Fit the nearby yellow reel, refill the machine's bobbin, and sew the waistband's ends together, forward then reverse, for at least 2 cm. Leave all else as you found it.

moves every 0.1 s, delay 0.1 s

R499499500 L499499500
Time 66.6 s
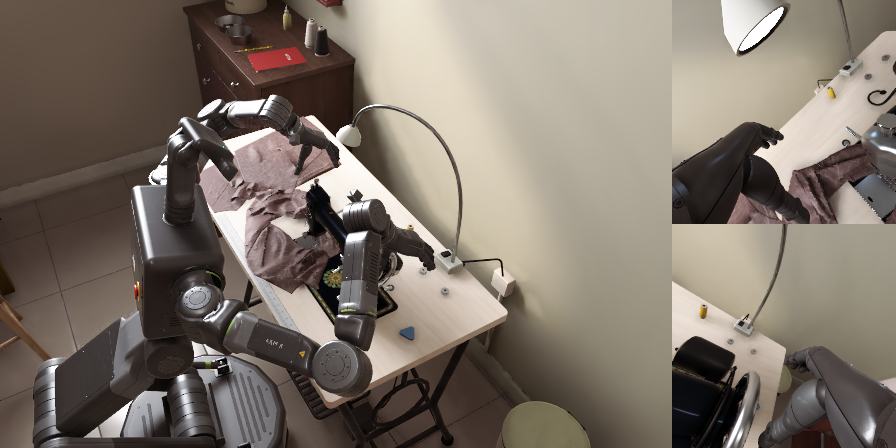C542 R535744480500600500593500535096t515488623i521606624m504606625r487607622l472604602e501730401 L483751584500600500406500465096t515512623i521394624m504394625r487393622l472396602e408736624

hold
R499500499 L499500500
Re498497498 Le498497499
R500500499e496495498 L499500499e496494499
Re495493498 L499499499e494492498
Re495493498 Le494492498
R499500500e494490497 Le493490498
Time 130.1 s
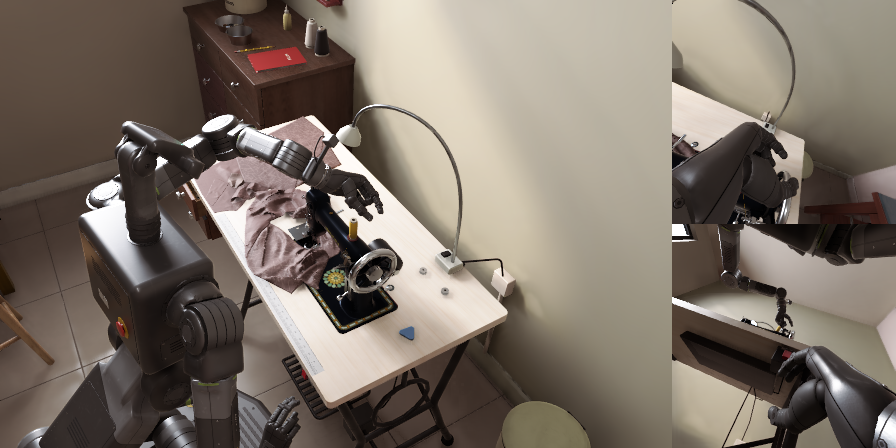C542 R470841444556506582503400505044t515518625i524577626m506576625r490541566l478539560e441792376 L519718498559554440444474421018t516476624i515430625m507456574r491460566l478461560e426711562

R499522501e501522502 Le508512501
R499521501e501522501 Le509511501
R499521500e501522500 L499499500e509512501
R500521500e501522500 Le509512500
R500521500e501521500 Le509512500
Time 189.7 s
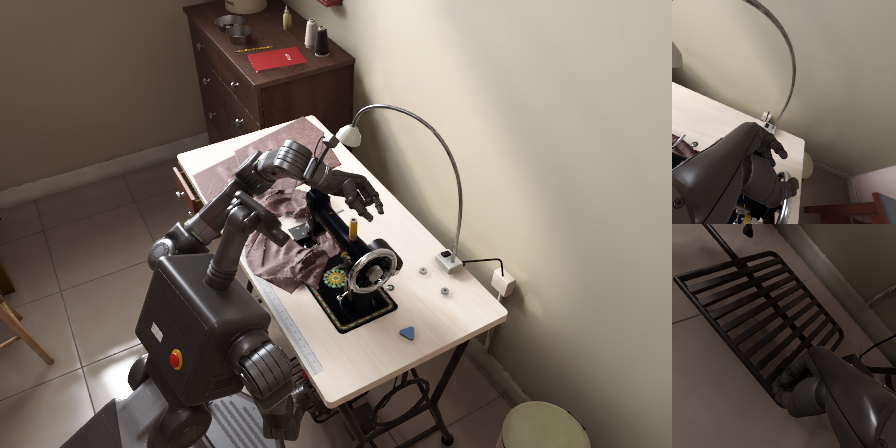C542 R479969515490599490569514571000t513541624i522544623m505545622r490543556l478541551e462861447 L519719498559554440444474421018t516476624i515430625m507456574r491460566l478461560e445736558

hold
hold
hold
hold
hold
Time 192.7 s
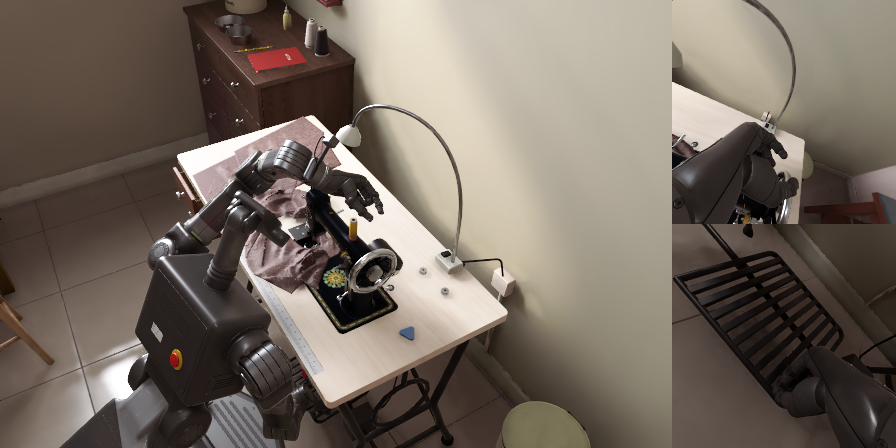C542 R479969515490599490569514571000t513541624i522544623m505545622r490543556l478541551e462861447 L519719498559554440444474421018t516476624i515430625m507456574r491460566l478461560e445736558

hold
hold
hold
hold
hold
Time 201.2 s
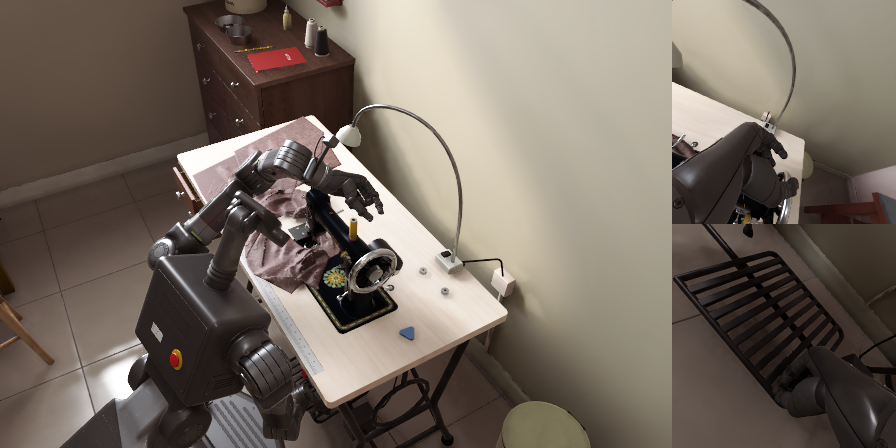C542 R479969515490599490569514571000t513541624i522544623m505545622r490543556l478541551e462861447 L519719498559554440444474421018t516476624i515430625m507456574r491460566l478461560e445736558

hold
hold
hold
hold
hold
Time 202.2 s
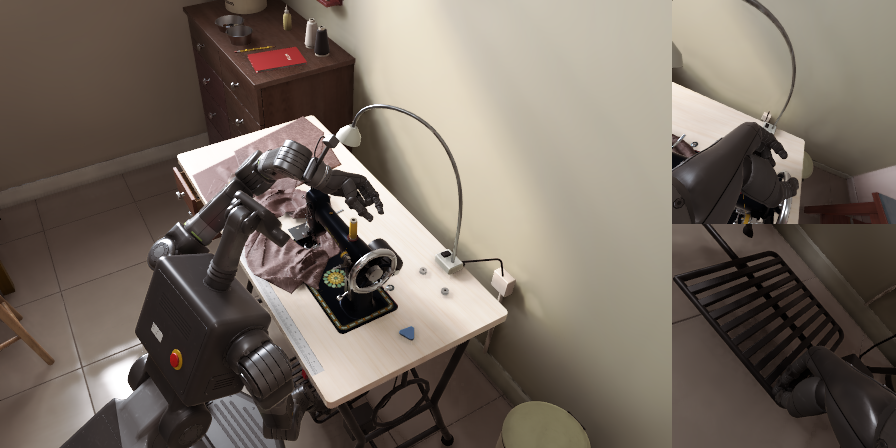C542 R479969515490599490569514571000t513541624i522544623m505545622r490543556l478541551e462861447 L519719498559554440444474421018t516476624i515430625m507456574r491460566l478461560e445736558

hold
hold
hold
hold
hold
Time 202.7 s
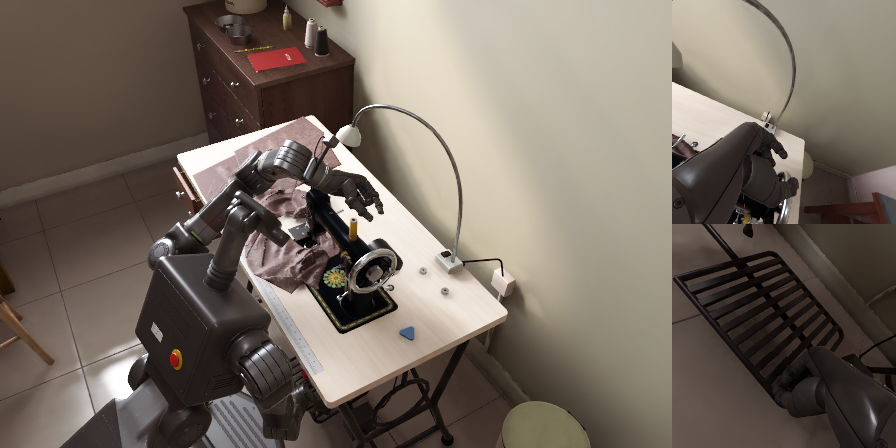C542 R479969515490599490569514571000t513541624i522544623m505545622r490543556l478541551e462861447 L519719498559554440444474421018t516476624i515430625m507456574r491460566l478461560e445736558

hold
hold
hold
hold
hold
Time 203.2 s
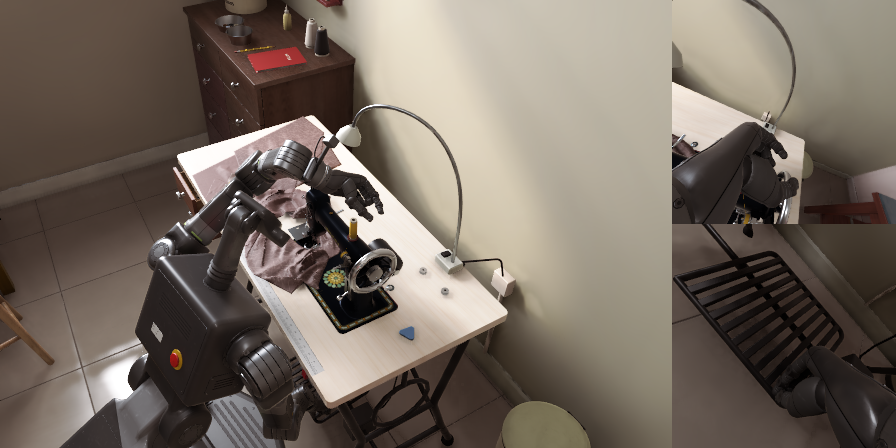C542 R479969515490599490569514571000t513541624i522544623m505545622r490543556l478541551e462861447 L519719498559554440444474421018t516476624i515430625m507456574r491460566l478461560e445736558

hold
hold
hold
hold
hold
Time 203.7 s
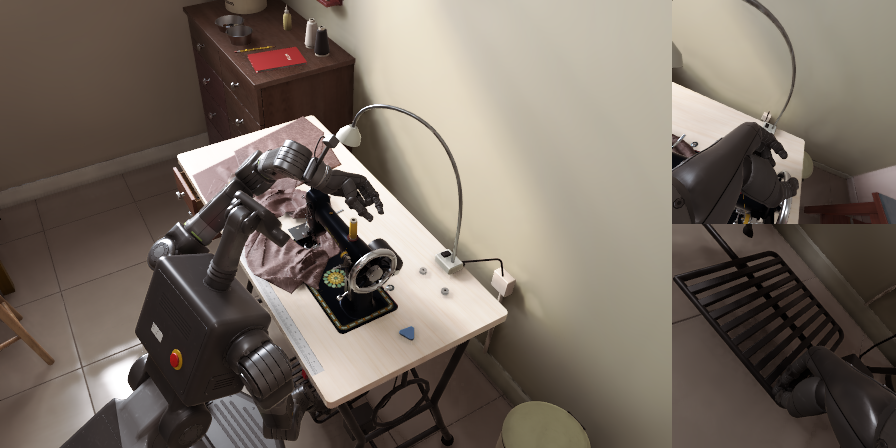C542 R479969515490599490569514571000t513541624i522544623m505545622r490543556l478541551e462861447 L519719498559554440444474421018t516476624i515430625m507456574r491460566l478461560e445736558

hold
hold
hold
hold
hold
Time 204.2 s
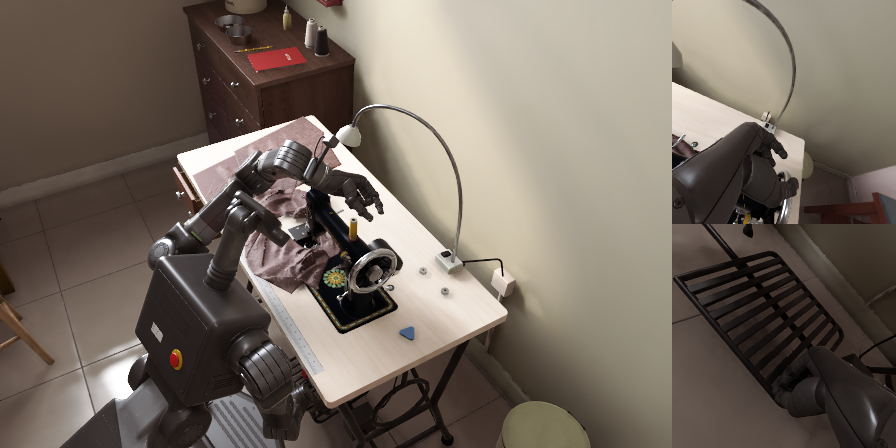C542 R479969515490599490569514571000t513541624i522544623m505545622r490543556l478541551e462861447 L519719498559554440444474421018t516476624i515430625m507456574r491460566l478461560e445736558

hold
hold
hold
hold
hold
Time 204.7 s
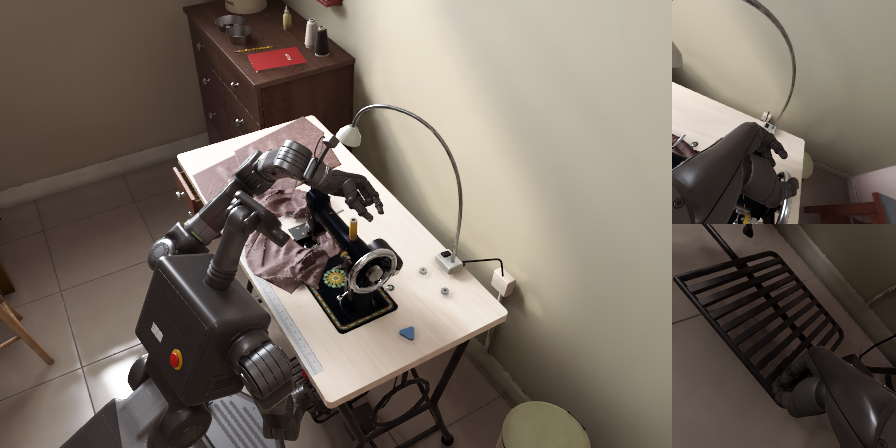C542 R479969515490599490569514571000t513541624i522544623m505545622r490543556l478541551e462861447 L519719498559554440444474421018t516476624i515430625m507456574r491460566l478461560e445736558

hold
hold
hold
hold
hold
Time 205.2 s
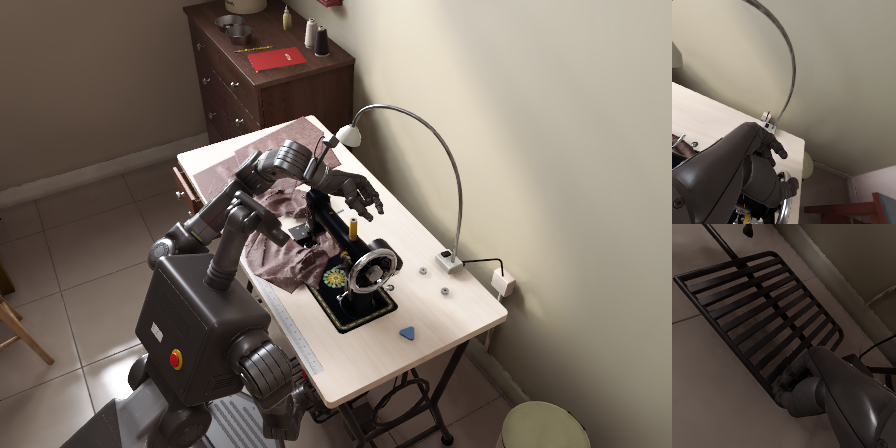C542 R479969515490599490569514571000t513541624i522544623m505545622r490543556l478541551e462861447 L519719498559554440444474421018t516476624i515430625m507456574r491460566l478461560e445736558

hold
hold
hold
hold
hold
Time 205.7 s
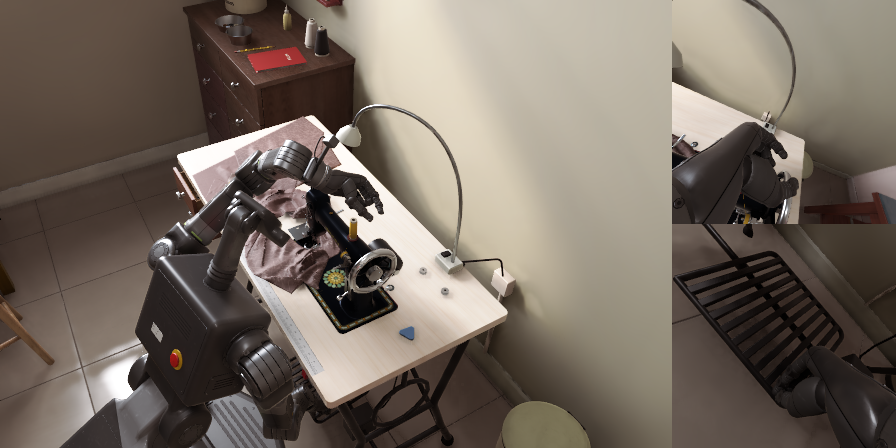C542 R479969515490599490569514571000t513541624i522544623m505545622r490543556l478541551e462861447 L519719498559554440444474421018t516476624i515430625m507456574r491460566l478461560e445736558

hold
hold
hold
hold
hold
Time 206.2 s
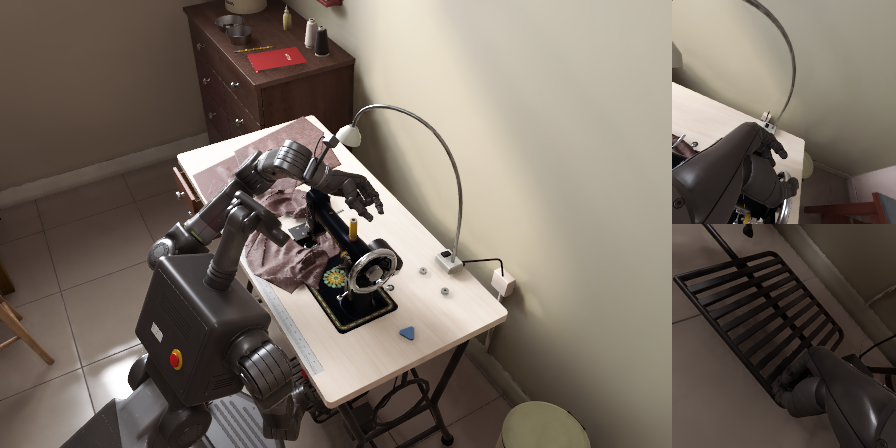C542 R479969515490599490569514571000t513541624i522544623m505545622r490543556l478541551e462861447 L519719498559554440444474421018t516476624i515430625m507456574r491460566l478461560e445736558

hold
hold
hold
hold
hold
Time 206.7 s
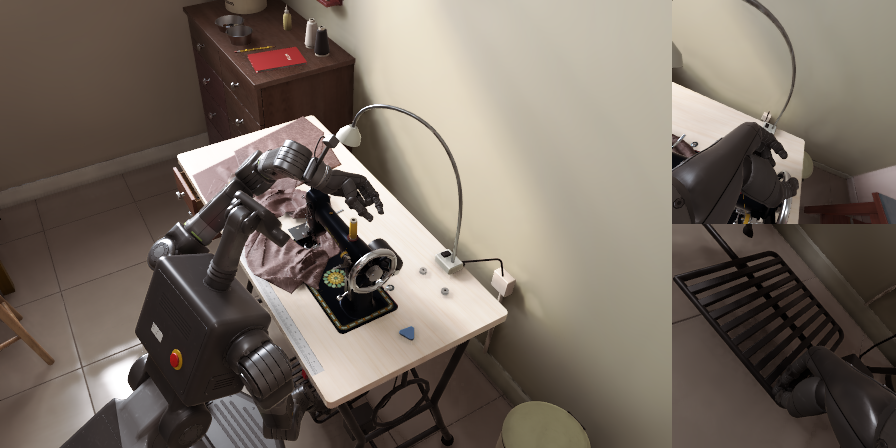C542 R479969515490599490569514571000t513541624i522544623m505545622r490543556l478541551e462861447 L519719498559554440444474421018t516476624i515430625m507456574r491460566l478461560e445736558

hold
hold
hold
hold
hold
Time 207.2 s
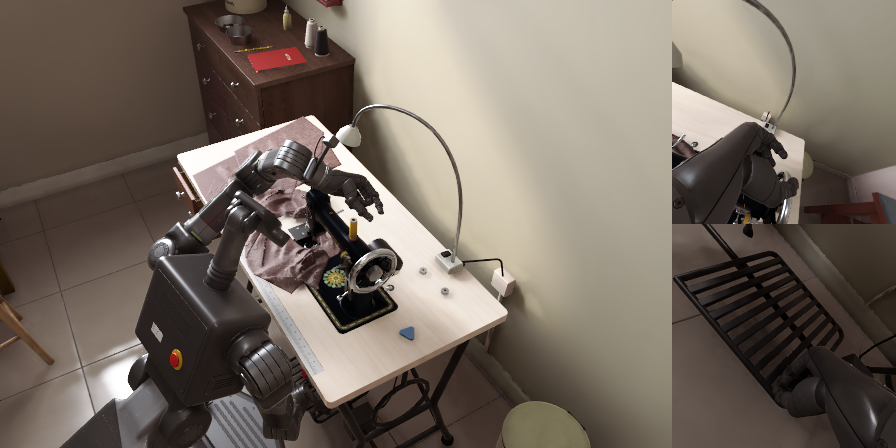C542 R479969515490599490569514571000t513541624i522544623m505545622r490543556l478541551e462861447 L519719498559554440444474421018t516476624i515430625m507456574r491460566l478461560e445736558

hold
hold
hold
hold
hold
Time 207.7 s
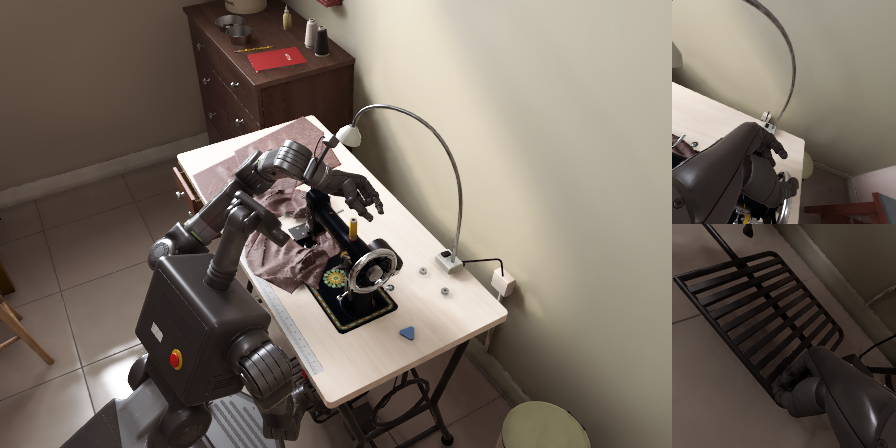C542 R479969515490599490569514571000t513541624i522544623m505545622r490543556l478541551e462861447 L519719498559554440444474421018t516476624i515430625m507456574r491460566l478461560e445736558

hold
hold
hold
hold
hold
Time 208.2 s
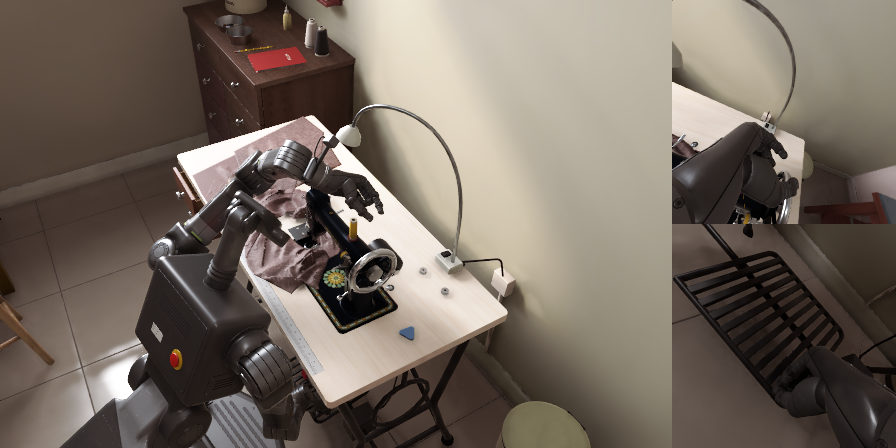C542 R479969515490599490569514571000t513541624i522544623m505545622r490543556l478541551e462861447 L519719498559554440444474421018t516476624i515430625m507456574r491460566l478461560e445736558

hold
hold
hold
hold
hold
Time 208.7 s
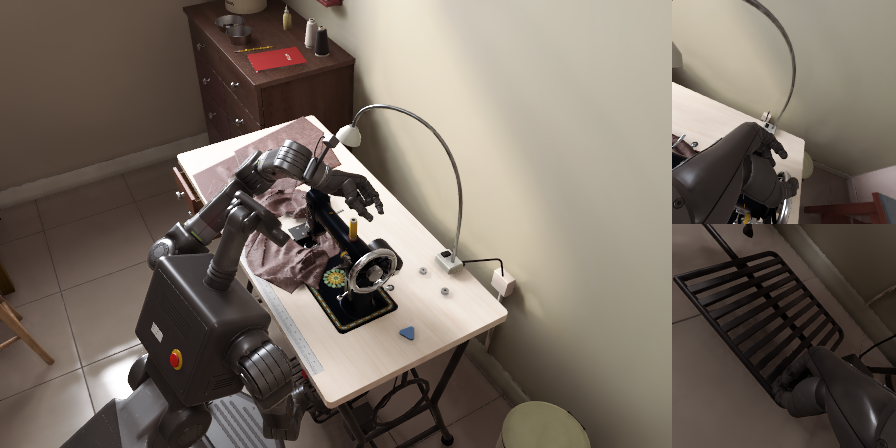C542 R479969515490599490569514571000t513541624i522544623m505545622r490543556l478541551e462861447 L519719498559554440444474421018t516476624i515430625m507456574r491460566l478461560e445736558

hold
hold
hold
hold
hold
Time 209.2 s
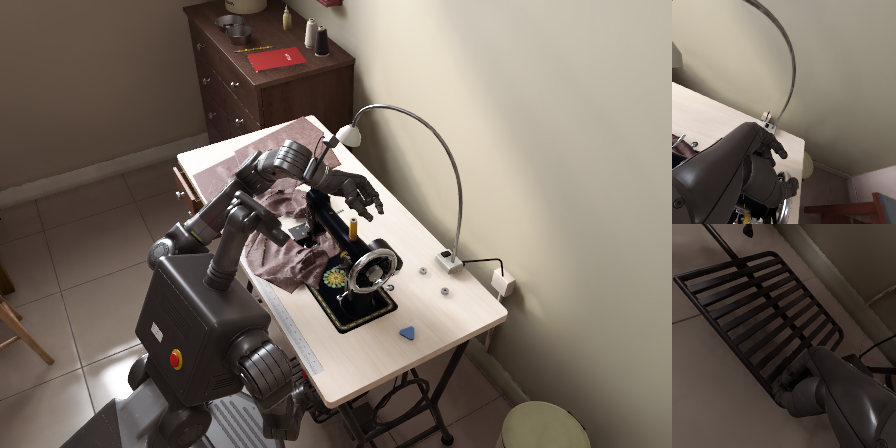C542 R479969515490599490569514571000t513541624i522544623m505545622r490543556l478541551e462861447 L519719498559554440444474421018t516476624i515430625m507456574r491460566l478461560e445736558

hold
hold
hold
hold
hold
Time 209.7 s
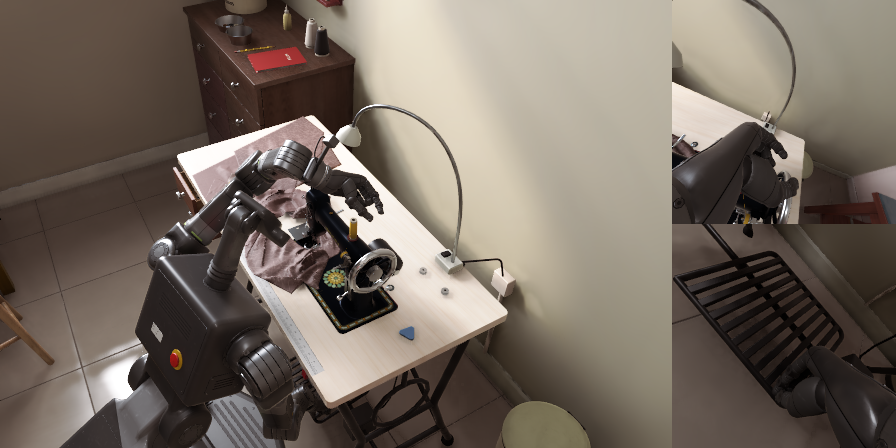C542 R479969515490599490569514571000t513541624i522544623m505545622r490543556l478541551e462861447 L519719498559554440444474421018t516476624i515430625m507456574r491460566l478461560e445736558

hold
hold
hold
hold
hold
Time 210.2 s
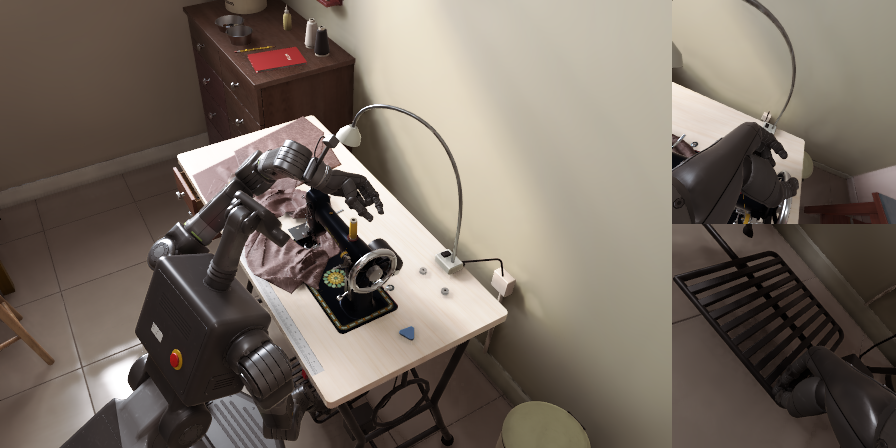C542 R479969515490599490569514571000t513541624i522544623m505545622r490543556l478541551e462861447 L519719498559554440444474421018t516476624i515430625m507456574r491460566l478461560e445736558

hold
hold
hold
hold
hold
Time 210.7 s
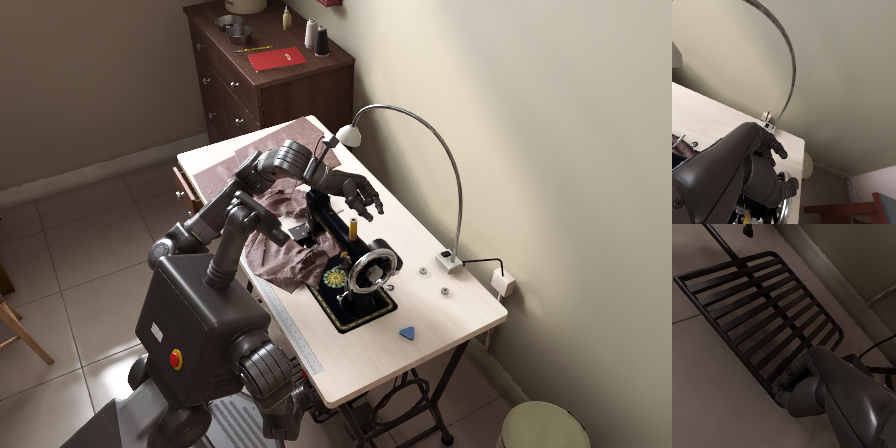C542 R479969515490599490569514571000t513541624i522544623m505545622r490543556l478541551e462861447 L519719498559554440444474421018t516476624i515430625m507456574r491460566l478461560e445736558

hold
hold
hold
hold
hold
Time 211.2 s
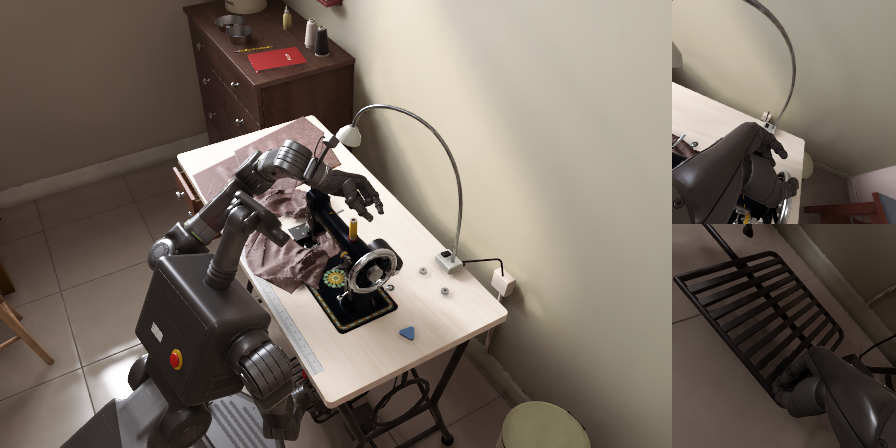C542 R479969515490599490569514571000t513541624i522544623m505545622r490543556l478541551e462861447 L519719498559554440444474421018t516476624i515430625m507456574r491460566l478461560e445736558

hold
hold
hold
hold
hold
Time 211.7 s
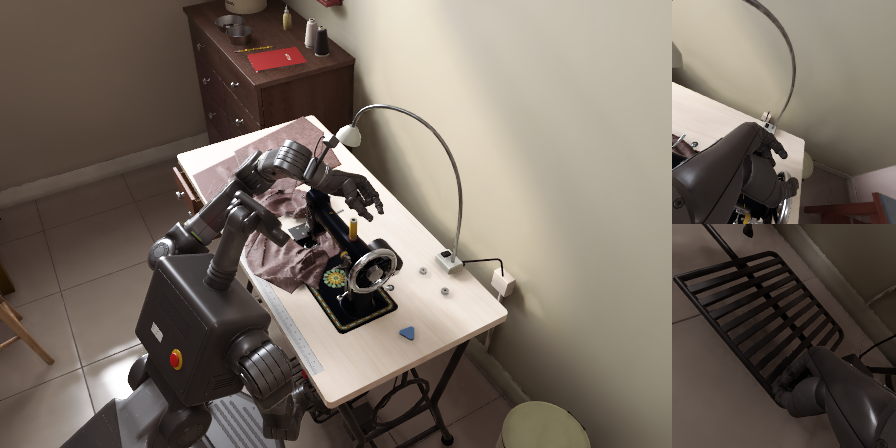C542 R479969515490599490569514571000t513541624i522544623m505545622r490543556l478541551e462861447 L519719498559554440444474421018t516476624i515430625m507456574r491460566l478461560e445736558

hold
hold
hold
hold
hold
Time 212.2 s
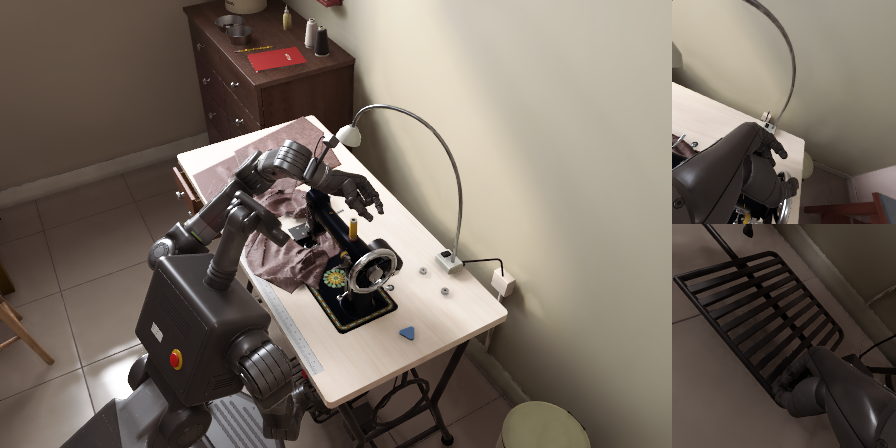C542 R479969515490599490569514571000t513541624i522544623m505545622r490543556l478541551e462861447 L519719498559554440444474421018t516476624i515430625m507456574r491460566l478461560e445736558

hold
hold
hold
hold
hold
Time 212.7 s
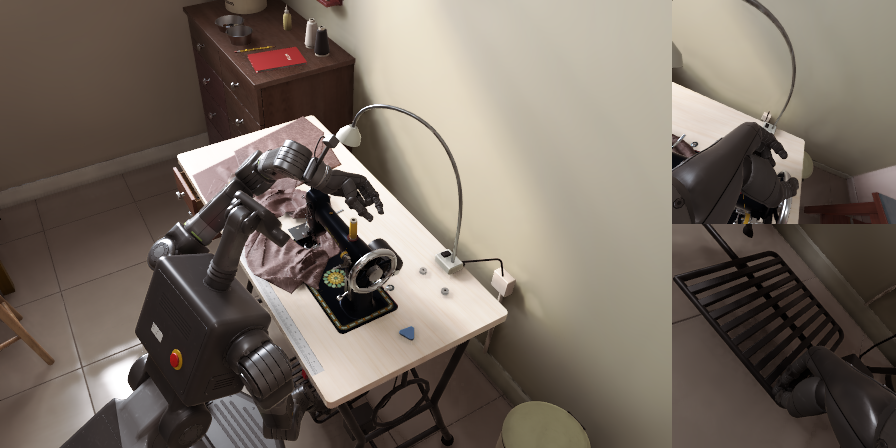C542 R479969515490599490569514571000t513541624i522544623m505545622r490543556l478541551e462861447 L519719498559554440444474421018t516476624i515430625m507456574r491460566l478461560e445736558

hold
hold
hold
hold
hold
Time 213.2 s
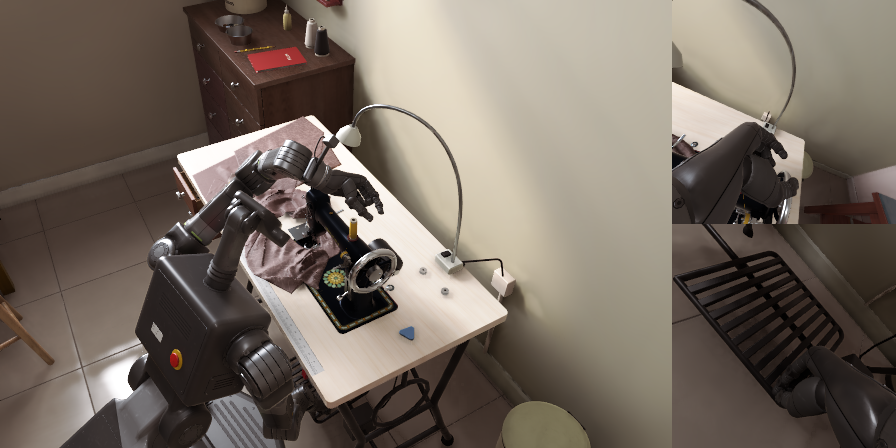C542 R479969515490599490569514571000t513541624i522544623m505545622r490543556l478541551e462861447 L519719498559554440444474421018t516476624i515430625m507456574r491460566l478461560e445736558

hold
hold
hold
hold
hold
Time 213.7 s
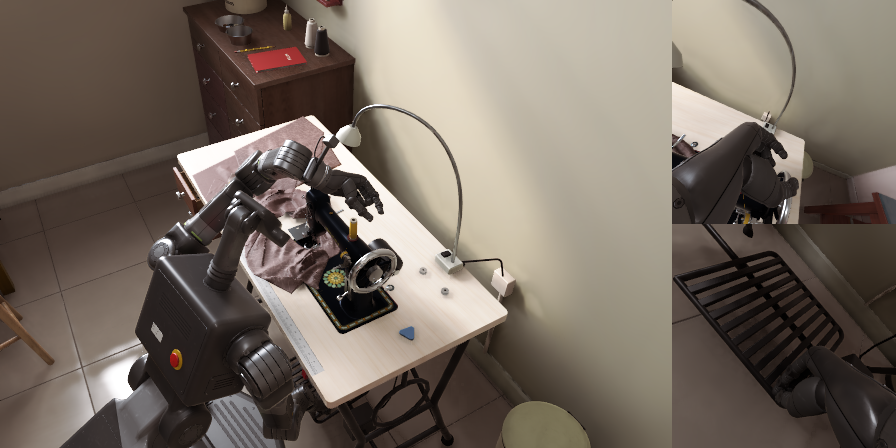C542 R479969515490599490569514571000t513541624i522544623m505545622r490543556l478541551e462861447 L519719498559554440444474421018t516476624i515430625m507456574r491460566l478461560e445736558

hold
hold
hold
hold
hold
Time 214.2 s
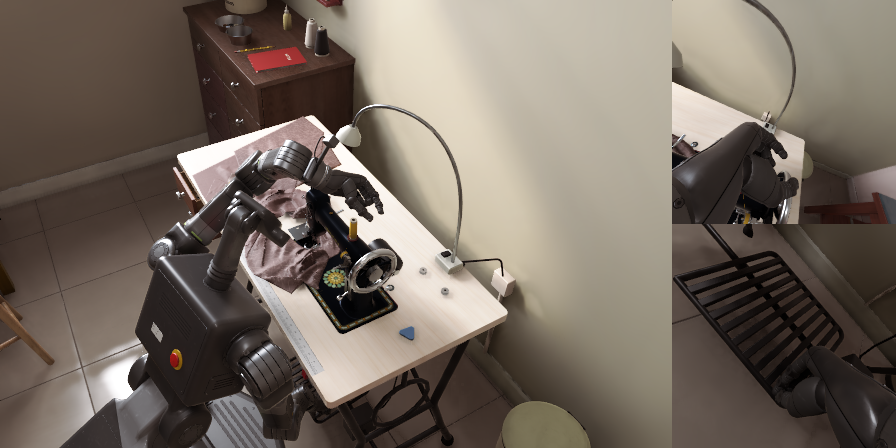C542 R479969515490599490569514571000t513541624i522544623m505545622r490543556l478541551e462861447 L519719498559554440444474421018t516476624i515430625m507456574r491460566l478461560e445736558

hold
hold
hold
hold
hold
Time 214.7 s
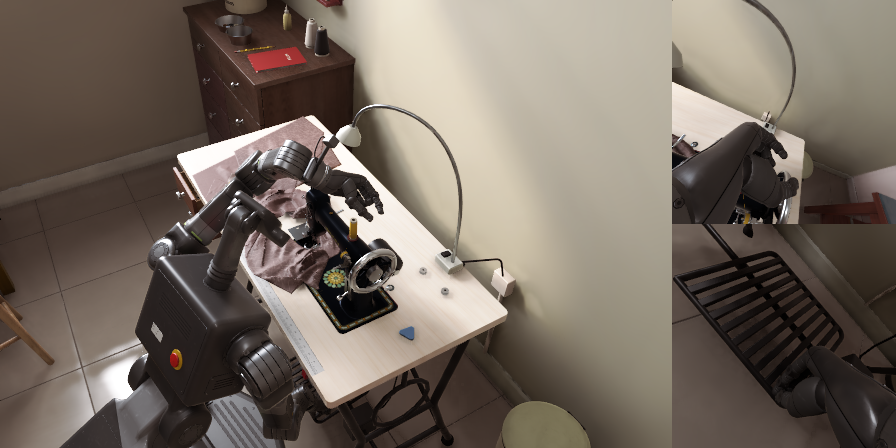C542 R479969515490599490569514571000t513541624i522544623m505545622r490543556l478541551e462861447 L519719498559554440444474421018t516476624i515430625m507456574r491460566l478461560e445736558

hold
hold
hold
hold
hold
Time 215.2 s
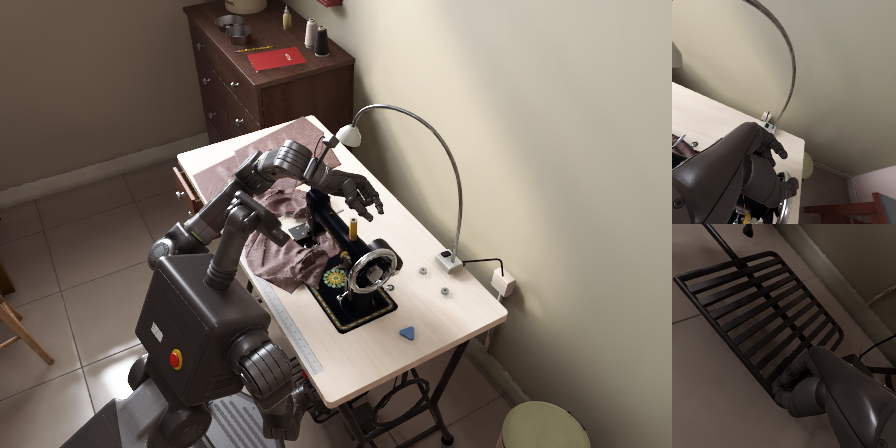C542 R479969515490599490569514571000t513541624i522544623m505545622r490543556l478541551e462861447 L519719498559554440444474421018t516476624i515430625m507456574r491460566l478461560e445736558

R504504494t506535481
R503498495t505528486i499494497m500495496r500500501
R502489495t503502498i502516503m501517503r500498503l501499503
R500480497t501471502i503537504m501533504r500499505l501498507
R499471498501499498500t501463502i502541503m501537504r500498508
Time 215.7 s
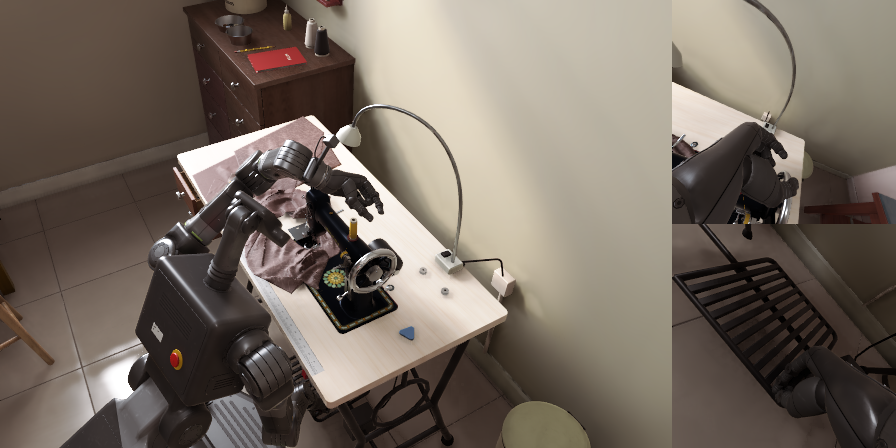C542 R479964514490599490569514571000t514542623i523549623m505552622r490542558l478541553e461861444 L519719498559554440444474421018t516476624i515430625m507456574r491460566l478461560e445736558

R497464496504498496500t501456500i500530501m501533504
R498457497509496494500t500479498i499524497m501526500r500499504l500500502
R499457491513494491500t500494498i499510498m500510499l500500502
R499461488515493490500t500502500i499503500m500503500
R497465485516493489500i500498501m500498500
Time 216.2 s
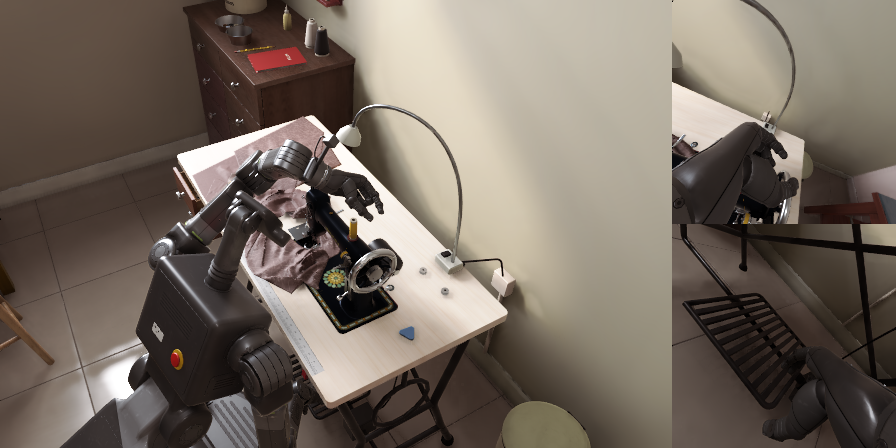C542 R479944512502600505564495576076t515502624i524593625m506592625r490540566l478539559e459861420 L519719498559554440444474421018t516476624i515430625m507456574r491460566l478461560e445736558

R498469484516493489500
R497471484516493489500t500501500
R498472484516493489500e481488467
R498472484516493489500e492488469
R499473483515493488500e509487470
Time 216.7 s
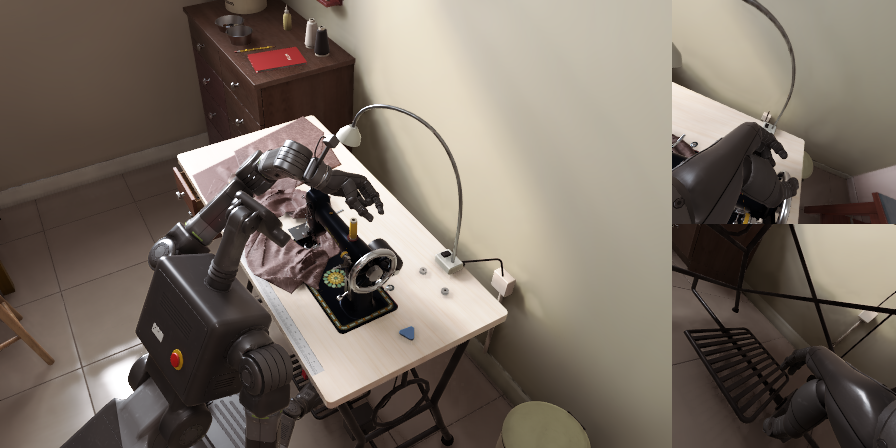C542 R479930506517594531553465578073t515503624i524591626m506591625r490540566l478539560e452857405 L519719498559554440444474421018t516476624i515430625m507456574r491460566l478461560e445736558

R498472483516493488500e523487472
R497472481516494489500
R496472478517495489500
R495472473518496489500
R493473466518498489500
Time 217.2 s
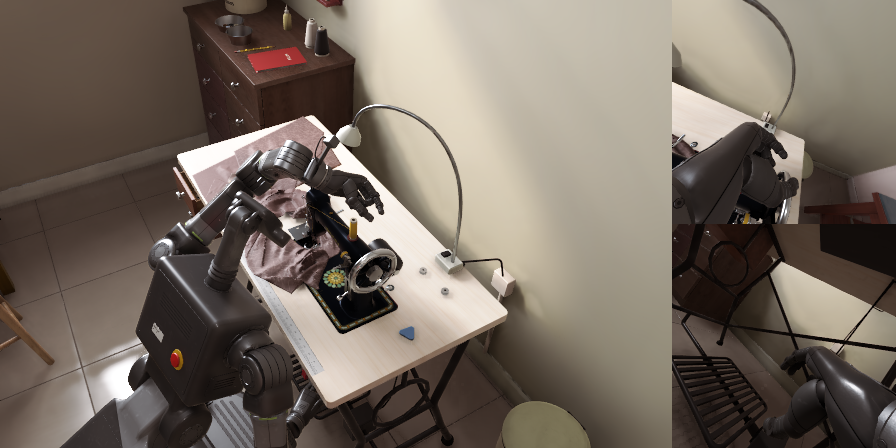C542 R479916497530577557535436568073t515503624i524591626m506591625r490540566l478539560e463850391 L520719498559554440444474421018t516476624i515430625m507456574r491460566l478461560e445736558

R492473459518501489500
R491473454518502490500
R491474453518503490500
R491475452518503490500
R491475452518504490500e497492491
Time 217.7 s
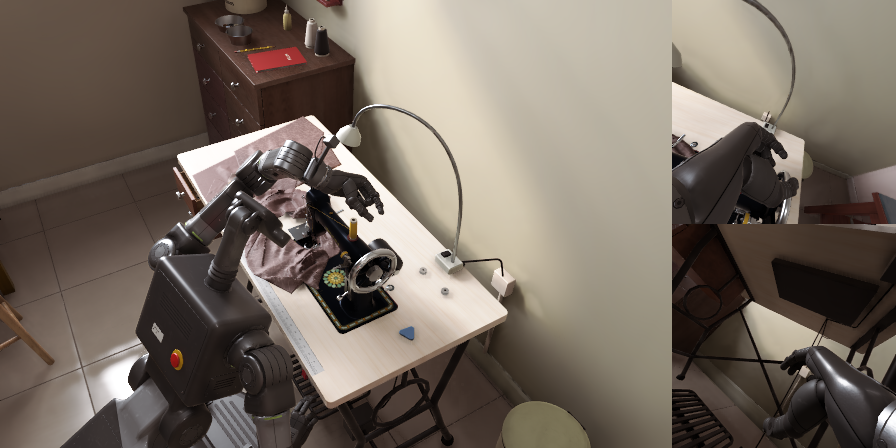C542 R475901474544547577522412541073t515503624i524591626m506591625r490540566l478539560e467841380 L519719498559554440444474421018t516476624i515430625m507456574r491460566l478461560e445736558

R491475451518504489500
R491475452518504489500
R492476454517504490500
R492477457516504491500
R494483468512503493500
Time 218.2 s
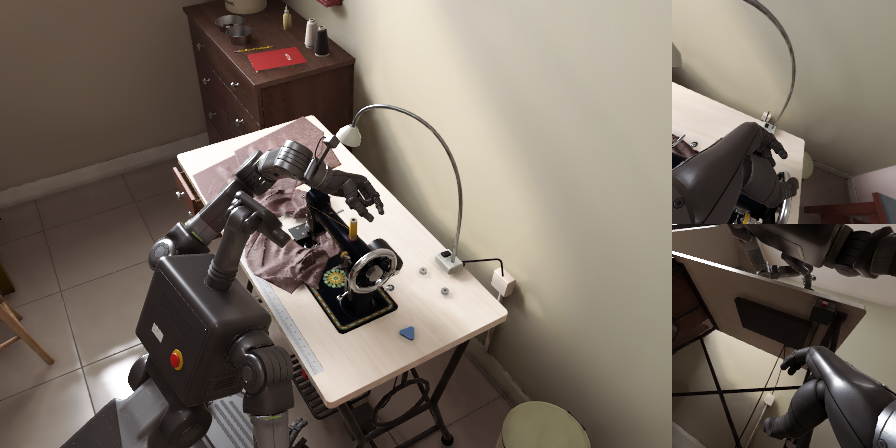C542 R472889452554517583508402515073t515503624i524591626m506591625r490540566l478539560e465838377 L519719498559554440444474421018t516476624i515430625m507456574r491460566l478461560e445736558

R496488479508502495500
R498493490505501497500
hold
hold
R500499500
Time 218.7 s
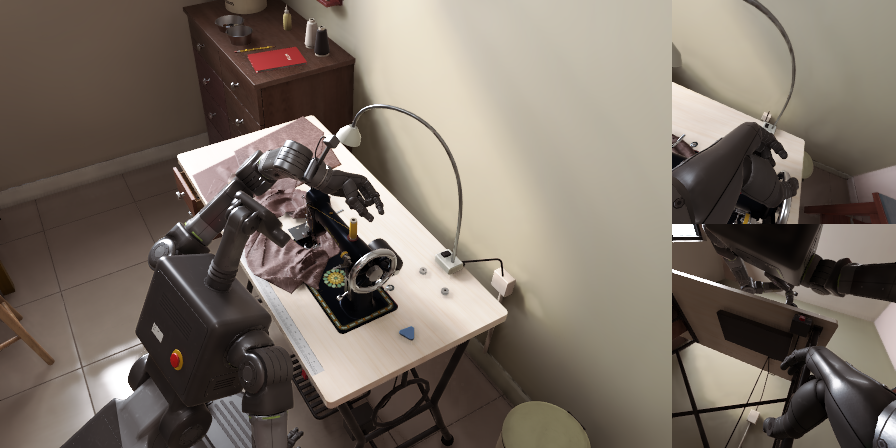C542 R471884445556505583503400505073t515503624i524591626m506591625r490540566l478539560e463838376 L520719498559554440444474421018t516476624i515430625m507456574r491460566l478461560e445736558

hold
L499500501
R500498500
R500496500
R499494500e495494499 Le499498502
R499492500e491492499 Le498496503
R499490500e490490500 L498499500e497495504
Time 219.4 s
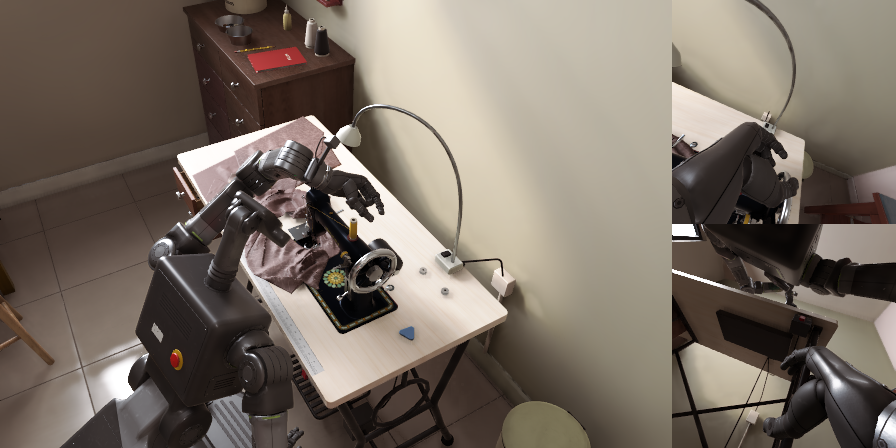C542 R471883445556505582503400505073t515503624i524591626m506591625r490540566l478539560e463837376 L520719498559554440444474421018t516476624i515430625m507456574r491460566l478461560e445736559

R499491500e493490500 Le498497504
R500489501e493489500 Le497496503
R500488500e492488499 Le497495503
R499485500e492486499 Le495494504
R499484500500500499500e492485500 Le495493504
